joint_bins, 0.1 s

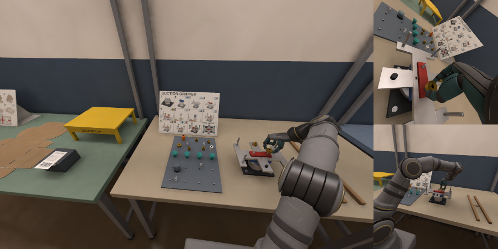R joints 23 29 -20 68 47 86 -94, 495 -186 121, 0 1 -100, 66 75 1, 13, tips 13 22 104, 13 56 105, 5 37 53. Torso joints 400. Base. Camera 28 167 563, 82 9 -57, 11 -99 0

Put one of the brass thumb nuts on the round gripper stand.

128 128 128 129 128 127 127 0 128 128 128 128 128 128 128 128 128 128 128 128 128
